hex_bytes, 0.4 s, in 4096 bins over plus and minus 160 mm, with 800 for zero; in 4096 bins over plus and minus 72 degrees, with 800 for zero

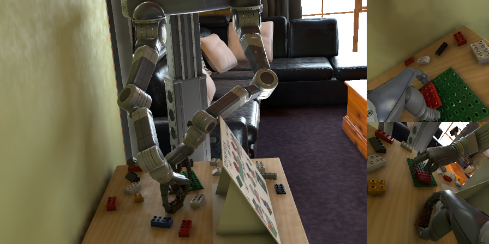R -90 754 1385, 0 100 0, 54 0 84, 62, tips 15 9 124, 24 85 125, 7 85 126, -10 40 66, -22 39 60. L -82 747 1559, 0 100 0, 97 0 23, 77, tips 15 1 124, 24 -91 125, 7 -91 125, -9 -40 59, -21 -39 53. Base. Camera 777, -2 32 95, 100 8 0

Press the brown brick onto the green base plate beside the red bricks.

8008008008008008008BD81293F7CD7F477F7FA7F377E7E18017FB7E780C8007E37FF80754E80080080034F8007F280080080080080080080080180081E7FC7FE820800800800
